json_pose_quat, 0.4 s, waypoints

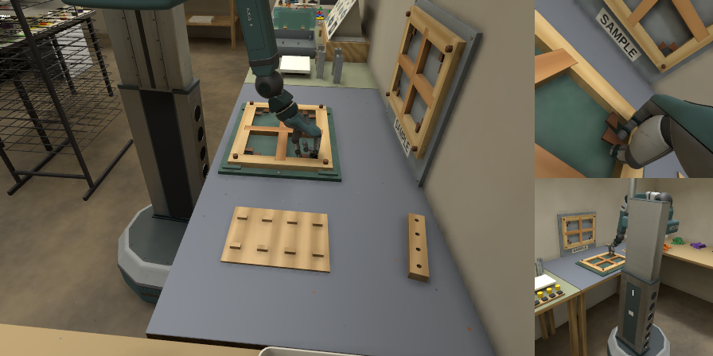R 149 563 827, 12 -1 -99, 1 100 -1, 3, tips 15 34 124, 16 60 125, 6 44 73. Base. Camera 952 599 1366, -78 -14 -62, -19 98 1
{"arm": {"position": [0.149, 0.563, 0.827], "rotation": [0.059, 0.007, 0.998, -0.004], "gripper": 0.003, "thumb": [0.015, 0.034, 0.124], "index": [0.016, 0.060, 0.125], "middle": [0.006, 0.044, 0.073]}, "base": [0.000, 0.000, 0.000]}

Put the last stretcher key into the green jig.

{"arm": {"position": [0.151, 0.563, 0.827], "rotation": [0.060, 0.007, 0.998, -0.004], "gripper": 0.002, "thumb": [0.015, 0.035, 0.124], "index": [0.016, 0.060, 0.126], "middle": [0.006, 0.044, 0.072]}}
